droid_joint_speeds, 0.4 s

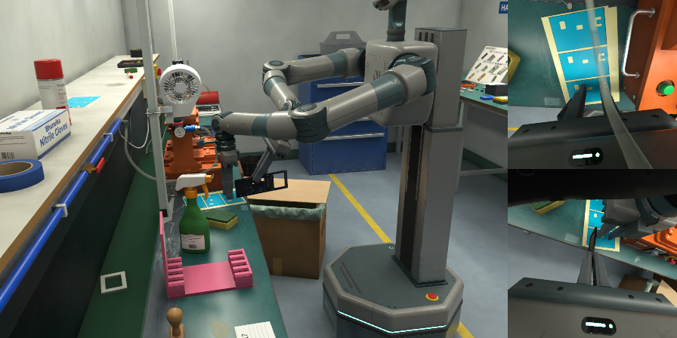R joints 88 -14 -103 82 62 -89 88, 605 192 84, 49 -13 -87, 14 -97 22, 5. L joints 76 24 -86 75 78 -84 62, 704 149 13, 0 0 -100, 20 -98 0, 31. Torso joints 633. Base. Camera 780 1654 632, -11 -94 -33, -99 13 -3

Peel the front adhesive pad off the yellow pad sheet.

[0.00, 0.00, 0.00, 0.00, 0.00, 0.00, 0.00, 1.00, 0.00, 0.00, 0.00, 0.00, 0.00, 0.00, 0.00, 0.75, 0.000, 0.000, 0.000, 0.000]
